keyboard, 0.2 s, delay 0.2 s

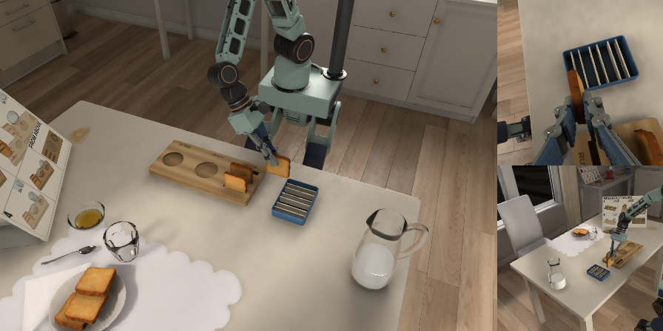R 68 772 856, 49 84 -23, -42 0 -91, 12. Base. Camera 1646, 0 68 73, 100 1 0

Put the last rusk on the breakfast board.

> a34 f2 w19 x2
